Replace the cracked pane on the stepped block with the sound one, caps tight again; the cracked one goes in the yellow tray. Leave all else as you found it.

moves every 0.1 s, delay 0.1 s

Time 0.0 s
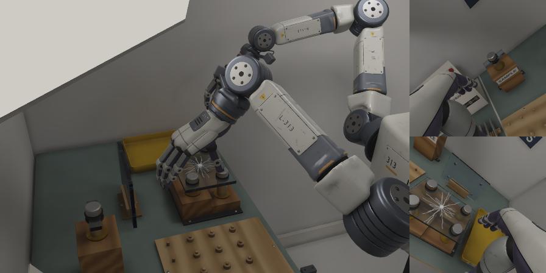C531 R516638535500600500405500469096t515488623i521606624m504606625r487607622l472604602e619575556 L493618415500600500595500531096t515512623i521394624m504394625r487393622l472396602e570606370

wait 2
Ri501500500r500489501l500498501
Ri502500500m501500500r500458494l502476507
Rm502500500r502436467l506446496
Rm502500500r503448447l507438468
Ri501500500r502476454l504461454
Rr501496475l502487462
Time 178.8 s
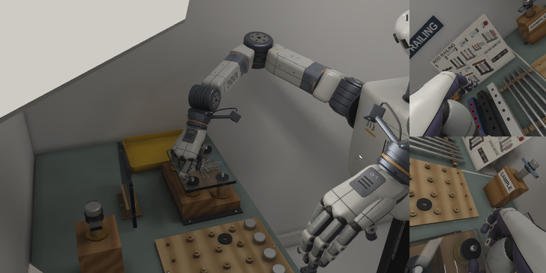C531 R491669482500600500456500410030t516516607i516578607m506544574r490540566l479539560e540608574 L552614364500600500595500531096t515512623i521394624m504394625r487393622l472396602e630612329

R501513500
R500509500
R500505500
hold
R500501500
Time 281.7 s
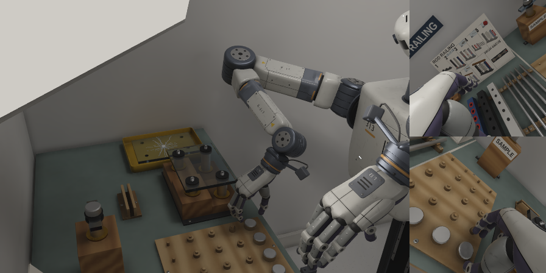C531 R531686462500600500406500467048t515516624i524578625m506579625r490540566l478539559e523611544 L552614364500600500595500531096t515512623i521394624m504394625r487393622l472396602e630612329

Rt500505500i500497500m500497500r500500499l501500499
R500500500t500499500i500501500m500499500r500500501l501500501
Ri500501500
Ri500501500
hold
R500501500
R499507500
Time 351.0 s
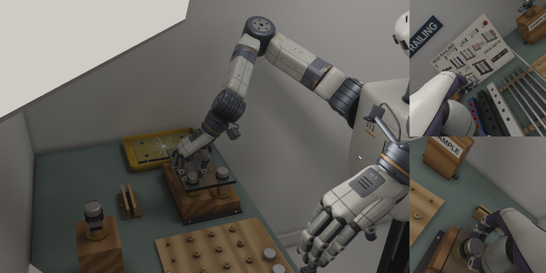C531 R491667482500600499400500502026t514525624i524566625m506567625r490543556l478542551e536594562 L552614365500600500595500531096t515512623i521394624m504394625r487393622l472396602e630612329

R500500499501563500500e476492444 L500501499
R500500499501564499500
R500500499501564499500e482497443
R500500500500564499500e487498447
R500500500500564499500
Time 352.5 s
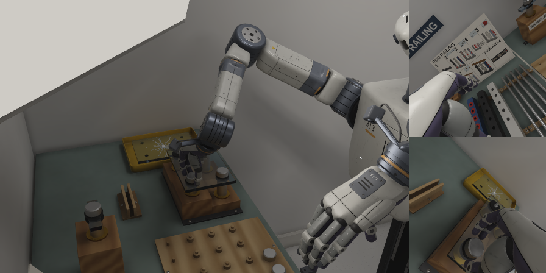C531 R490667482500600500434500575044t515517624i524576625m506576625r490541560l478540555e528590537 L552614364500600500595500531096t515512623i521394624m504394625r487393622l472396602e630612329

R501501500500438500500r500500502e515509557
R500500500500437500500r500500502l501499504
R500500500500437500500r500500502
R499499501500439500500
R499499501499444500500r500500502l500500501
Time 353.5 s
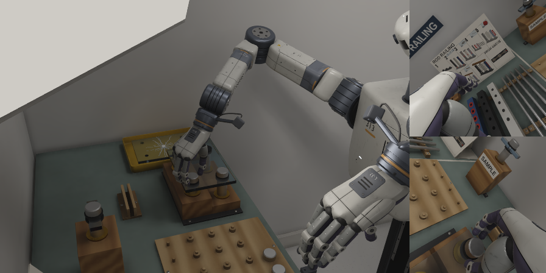C531 R491667482500600500447500415043t515518624i523575625m506576625r490540566l479539560e541605574 L552614364500600500595500531096t515512623i521394624m504394625r487393622l472396602e630612329

R499501501500458500500
R500500501500455500500
R500500500500452500500
R500500500500446500500
R500501499500440500500e473512462
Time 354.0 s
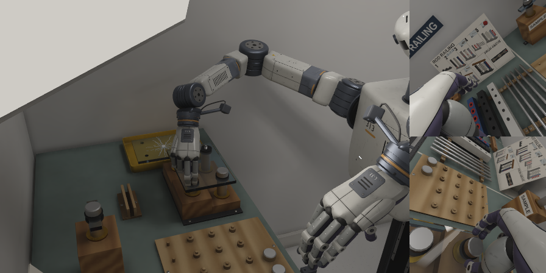C531 R491667482500600500523500403043t515518624i523575625m506576625r490540566l479539560e535614569 L552614364500600500595500531096t515512623i521394624m504394625r487393622l472396602e630612329

R500501499500437500500
R500500499500436500500e472503446
R500500500500436500500
R500500500501437500500e480498443
R500501500501436500500
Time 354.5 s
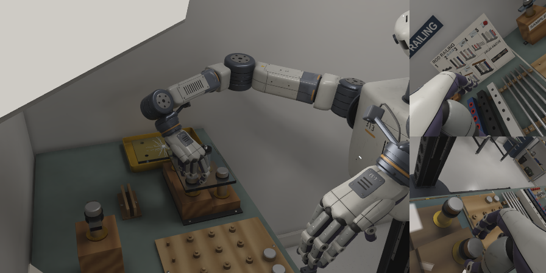C531 R491668482500600499596500471043t515518624i523575625m506576625r490540566l479539560e523617545 L552614364500600500595500531096t515512623i521394624m504394625r487393622l472396602e630612329

R499500500502436501500t500509500i500491500m500490500e490486449
R499500500502437501500t501503500i500499500m500498500e496476457
R499498501502445501500t500501500i500498500m500498500e500471467
R500499501502466501500t500503500i500495500m500495500
Rt500503500i500495500m500495500
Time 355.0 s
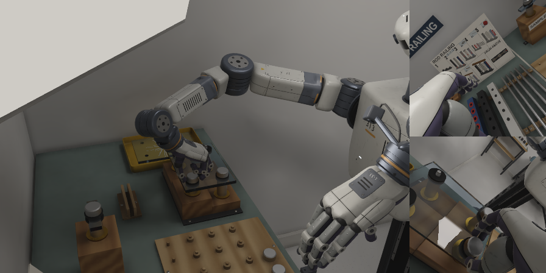C531 R491667482500600500587500550032t515523624i523569626m506569626r490540566l479539560e521609527 L552614364500600500595500531096t515512623i521394624m504394625r487393622l472396602e630612329

Ri500495500m500495500
R499500501500500500500
Rt501508499i500495499m500496499r500500498l500500498
Rt502514497i499492498m500493497r500500497l501500497
R499500500500502500500t502517496i499491498m499492497
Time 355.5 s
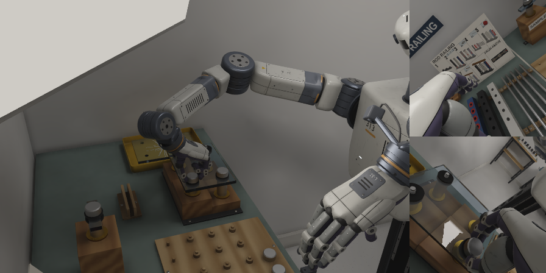C531 R491667482500600500586500550027t515525624i524567626m507567625r490540564l479539558e521609527 L552614364500600500595500531096t515512623i521394624m504394625r487393622l472396602e630612329

R499500500500519500500t502517496i499490498m499491497r500500497l501501497e501501506
R500500500500541500500i499490497r500500497
R500500500500557500500m500491497l500500498e504503530
R500501501499562500500r500500497l500500498
R500500501499563500500e511497548
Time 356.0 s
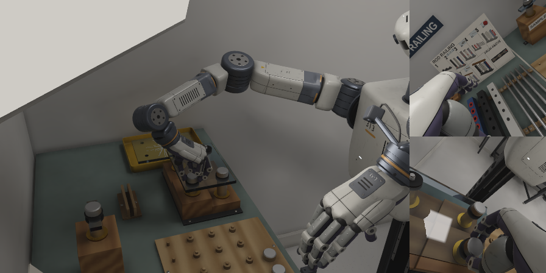C531 R491668482500600500599500489027t514525624i524567625m506567625r490540561l479540555e522610536 L552614364500600500595500530096t515512623i521394624m504394625r487393622l472396602e630612329

R500500501499563500500r500501497l500501498
R500500500500563500500
R500500500500564500500e525494555
R500500501499563500500r500501498l500501498
R500500501499562501500e531483545
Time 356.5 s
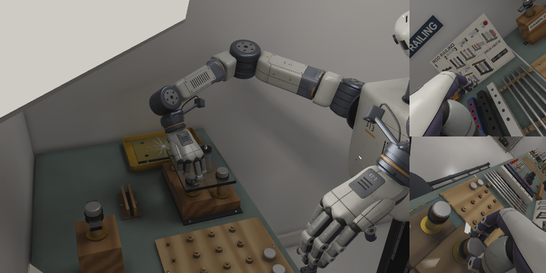C531 R490668482500600501531501405027t514525624i524566625m506567625r490541557l478541552e531607561 L552614364500600500595500531096t515512623i521394624m504394625r487393622l472396602e630612329

R500500500499557501500
R501500500499550501500t503517496r499501499
R501500500499545501500e518472510
R501500500499540500500
R501500500500536500500
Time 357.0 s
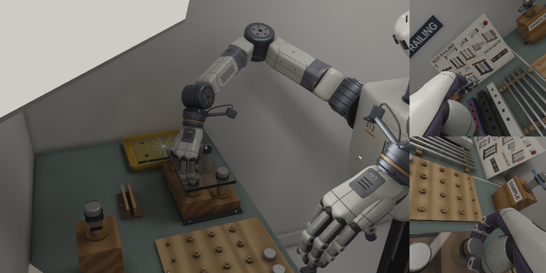C531 R490668482500600500460500408027t514525624i524566625m506567625r490542556l478541551e542596570 L552614364500600500595500530096t515512623i521394624m504394625r487393622l472396602e630612329

R501500500500534500500e507473491
R501500500500534500500e503485492
R501501500500536500500e497500496
R501501500500538500500e492510497
R500500499500540500500e486517494
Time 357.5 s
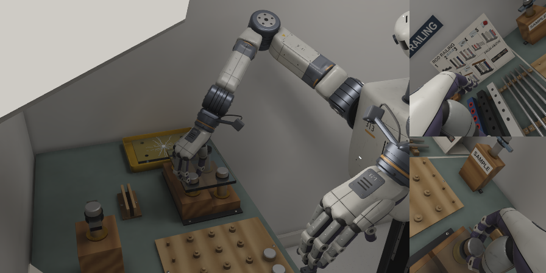C531 R491668482500600500413500450027t514525624i524567625m506567625r490542556l478541551e542590567 L552614364500600500595500531096t515512623i521394624m504394625r487393622l472396602e630612329

R500500499500548500500t505517496r500501500e479522485
R500500500501556500500e473517471
R500500499501562500500
R500500499501563500500e475493445
R500500499501563500500
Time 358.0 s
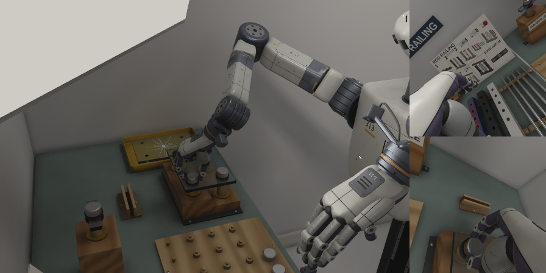C531 R490668482500600499408500540027t515525624i524566625m506567625r490543556l478541551e531595553 L552614364500600500595500531096t515512623i521394624m504394625r487393622l472396602e630612329

R500500499501564500500e482495443
R500500500501564500500e486497446
R500500500501564499500
R501500500500564499500e491507461
R501500500500562499500t507514497i498494499m500493498e494505465
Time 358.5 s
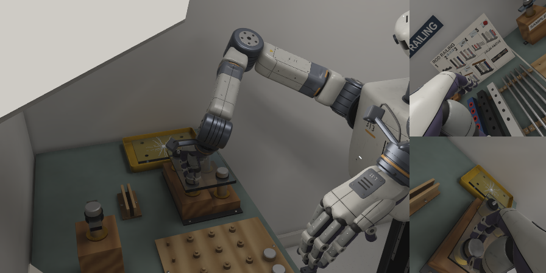C531 R490668482499600499488500599026t510525624i525565625m506567625r490543556l478541551e525595530 L552614364500600500595500531096t515512623i521394624m504394625r487393622l472396602e630612329

R502500500500545499500t504505499i499498499m500497499
R502500499500521499500t502499500i500501500m500501500
R501500499500487500500t503497500i500502500m499502500e502495503
R500500500500459500500t502495500i500504500m500504500
R500500500500442500500t502492500i499509500m500508500r500498503l501498502e509484525
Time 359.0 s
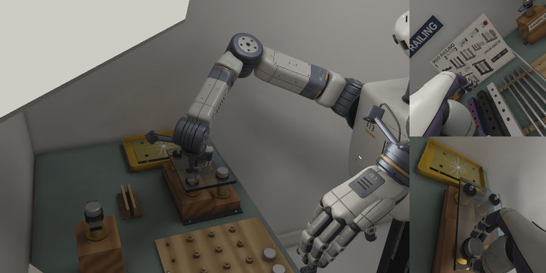C531 R490668482500600500484500599034t512521624i524569625m506571626r490543556l478541551e525593527 L552614364500600500595500531096t515512623i521394624m504394625r487393622l472396602e630612329

R500500500500438500500t502495500i499509500r500498506l500498505
R500500500500437500500t502498500i499505500m500504499r500498506l501498505e513489540
R500500500500438500500t502507500i500495500m500494499r500499507l500499507
R501500500500437500500t501509500i500489500m500488500e514510557
R501500500500440500500t501503500i500499500m500499500r500500503l500500503
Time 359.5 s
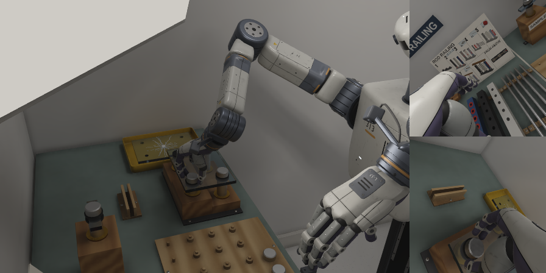C531 R491668482500600500407500536031t515524624i524569625m507569626r490540565l478539559e531591547 L552614364500600500595500531096t515512623i521394624m504394625r487393622l472396602e630613329

R500500501500458501500t501508499i500498499m500498499r500501500l501501499
R500500501t501514497i499496499m500496498r500500497l501500497
R500500499500496500500t501518496i499492499m499492498r500500497l501500497
Ri499493499r500500497l501500497
Rt501516496i499493498m500493498r500500497
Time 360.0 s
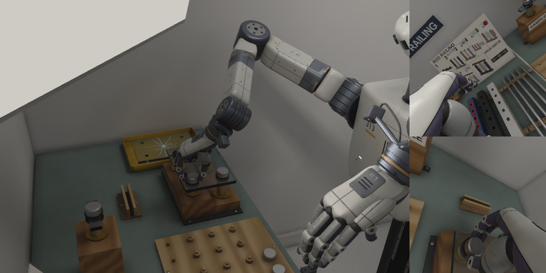C531 R491668482500600500400500509027t515527624i523568625m506569625r490540562l479539556e534594558 L552614364500600500595500531096t515512623i521394624m504394625r487393622l472396602e630612329

R499500501499511500500t502523493i499490497m500490497l501500498
R499500500500533500500t503527491i499488497m500488496r500500497l500500498
R499499500500552500500t503528490i499488497m500488496l500500498e483493453
R499499500500562500500i498488497r500501497l500500498
R499499501500564500500t510528490m499487495l500501498e485500449
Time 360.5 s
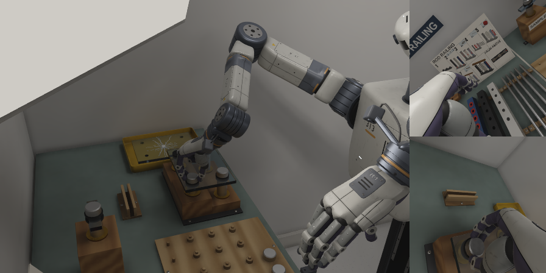C531 R490668482499600499420500561024t507528623i525565625m507568625r490540559l479539553e529593544 L552615364500600500595500531096t515512623i521394624m504394625r487393622l472396602e630612329

R500499502500564499500t514528490m499486495
R500499501500563500500t517526491m499487495r499501498e489509459
R499499499500563499500t519524493m500491497l500501499e493505463
R496499498500553500500t520520494i498491497m500496499r500501499e497500471
R494498498500531501500t512514497i499493498m500498500r500502499l500501499e499500484
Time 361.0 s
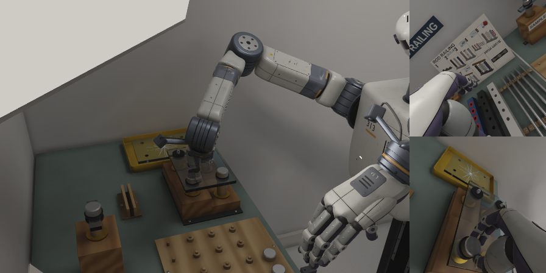C531 R492668482500600500508500600016t505533622i524567625m506562623r490541556l478541551e525595525 L552614364500600500595500531096t515512623i521394624m504394625r487393622l472396602e630612329

R494499499500512501500t511509498i499494498m500499499e499501494
Rt511505500i498495499m500500499
Rt513503500i498496499
Rt510502500i499497499m499500500
R495499500t503502500i500499500m500499500
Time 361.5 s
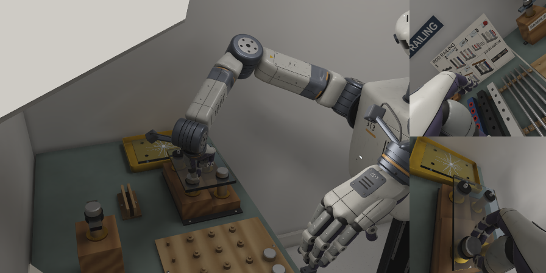C531 R492668482500600501518499598021t505531622i524569625m506565624r490543556l478541551e524595524 L552614364500600500595500531096t515512623i521394624m504394625r487393622l472396602e630612329

Rt498502499i501500500m501500500
Rt499499500i501502500m501502500
Rt500497500i500504500m500504500
Rt507488501i500509500m500510500r500499502l501498502
Rt512486502i499505500m500511501r500498506l501498505
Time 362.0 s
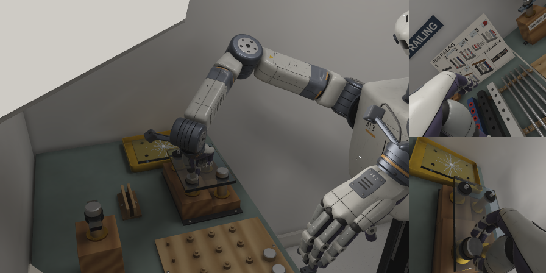C531 R491668482500600501519499598030t503526623i525573625m506570624r490543556l478541551e524595524 L552614364500600500595500531096t515512623i521394624m504394625r487393622l472396602e630612329

Rt512489502r500498504l500499504
Rt507497501m500502501r500497504l500499503
Rm500498500r500499505l500500503
R500499500t501500500i500501500m500499500
R500493500l500501503
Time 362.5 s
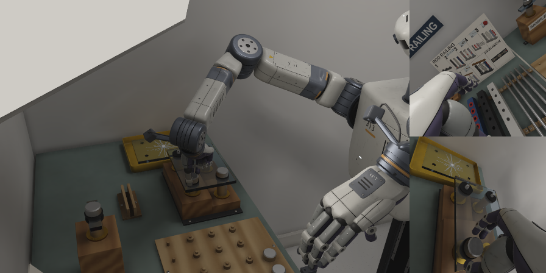C531 R491668482500600500519500598044t515517624i524576625m506576625r490540564l478539557e524595524 L552614364500600500595500531096t515512623i521394624m504394625r487393622l472396602e630612329

R501485499t500499500r500500502l500500502e505488499
R507480493500494500500r500500501e509478495
R515480485500486500500e511475493
R527486474500475500500l501500501e510479491
R535493467500468500500e508484489
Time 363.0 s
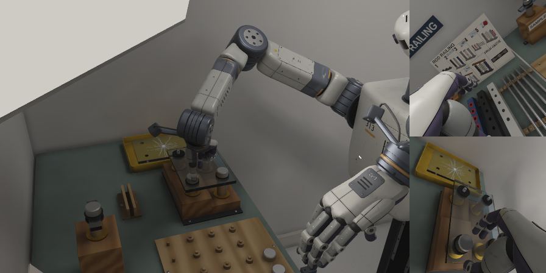C531 R498660475499600500496500600045t515516624i524577625m506577625r490540566l479539559e528587522 L552614364500600500595500531096t515512623i521394624m504394625r487393622l472396602e630612329

R541498462500464500500e508485485
R542499460500463500500
R542500460500462500500
R541499460500462499500
R541499460500462499500
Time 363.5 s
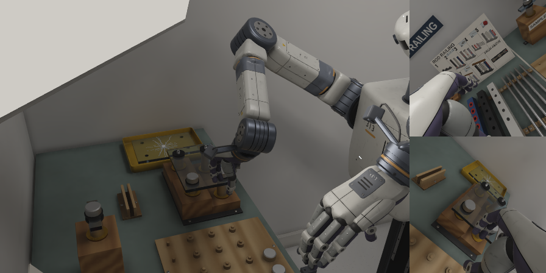C531 R516659458499600500444500583045t515516624i524577625m506577625r490540566l479539560e531581513 L552614364500600500595500531096t515512623i521394624m504394625r487393622l472396602e630612329

R541500460500462499500
R541506461500460500500
R539513463500457500500
R533527468500455500500
R526539475499456499500
